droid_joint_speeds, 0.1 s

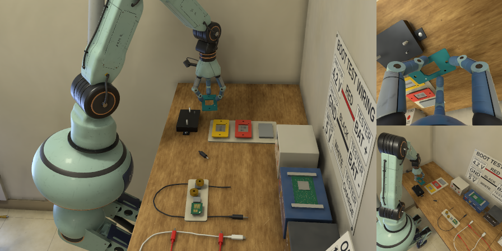R joints -38 12 117 -10 42 13, 312 249 65, 1 1 -100, 85 52 1, 49, tips 0 -33 146, 27 15 145, -29 19 147. Torso joints 165. Camera 324 -1143 811, -6 85 -53, 100 4 -4

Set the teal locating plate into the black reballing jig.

[0.00, -0.18, 0.25, -0.02, -0.08, 0.09, 0.75, 0.000, 0.000, 0.000, 0.000, 0.000, 0.000, 0.000, 0.000, 0.000, 0.000]
